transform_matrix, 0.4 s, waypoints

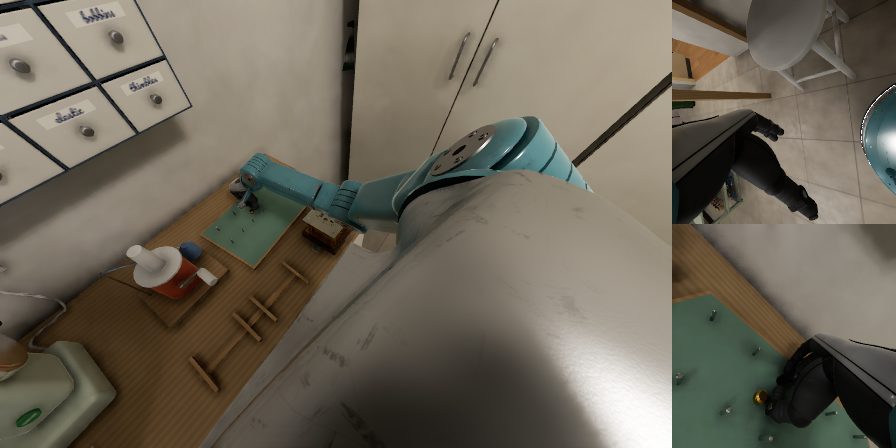R 618 -291 766, 0 0 -100, 100 3 0, 12, tips 18 28 106, 18 67 107, 6 43 74. L 103 306 611, -63 -10 -77, -52 -68 51, 96, tips 15 12 123, 21 -106 124, 4 -106 125. Base. Camera 103 -59 1364, 31 -46 -83, -83 -56 0
right matrix: -0.026 1.000 0.002 0.618 1.000 0.026 -0.001 -0.291 -0.001 0.002 -1.000 0.766; gripper: 0.012; thumb: 0.018 0.028 0.106; index: 0.018 0.067 0.107; middle: 0.006 0.043 0.074
left matrix: 0.575 -0.516 -0.635 0.103 -0.722 -0.685 -0.098 0.306 -0.385 0.515 -0.766 0.611; gripper: 0.096; thumb: 0.015 0.012 0.123; index: 0.021 -0.106 0.124; middle: 0.004 -0.106 0.125
base: 0.000 0.000 0.000

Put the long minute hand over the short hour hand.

right gripper: 0.004; thumb: 0.018 0.033 0.106; index: 0.019 0.060 0.108
